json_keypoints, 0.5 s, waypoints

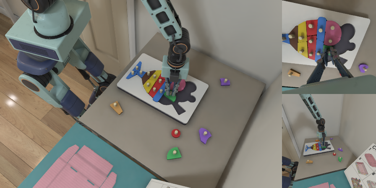R 520 -22 795, 2 -4 -100, 99 17 2, 10. Base. Camera 563 -558 1634, -16 49 -86, 95 31 0
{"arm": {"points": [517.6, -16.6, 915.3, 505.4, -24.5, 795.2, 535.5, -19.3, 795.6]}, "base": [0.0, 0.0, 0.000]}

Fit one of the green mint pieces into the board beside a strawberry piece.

{"arm": {"points": [517.6, -16.7, 914.3, 497.9, -26.0, 794.1, 542.9, -17.8, 794.8]}, "base": [-0.1, 0.1, 0.000]}
